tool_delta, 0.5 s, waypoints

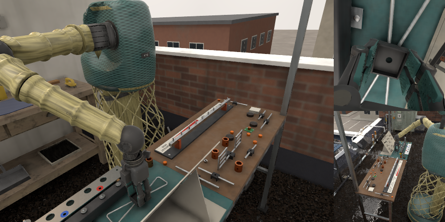R -129 573 519, 0 100 0, 71 0 -70, 46. Base. Camera 616, -2 44 90, 100 5 0

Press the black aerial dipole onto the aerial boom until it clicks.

R535496400500500510490 B500500500
